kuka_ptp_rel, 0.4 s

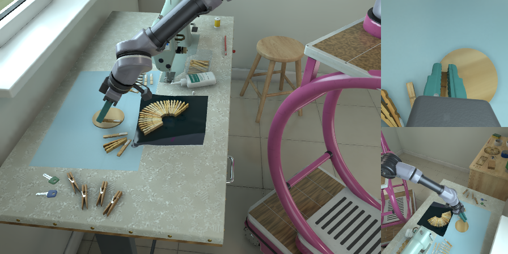R joints -62 82 5 45 -41 31 36, 642 686 37, 36 36 -86, 70 -72 0, 8. Camera -143 963 687, 59 -47 -66, -62 -78 0

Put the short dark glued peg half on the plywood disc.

PTP_REL {A1 -0.99, A2 2.57, A3 -5.43, A4 -5.16, A5 1.07, A6 6.20, A7 8.30}
GRIP(0.0)
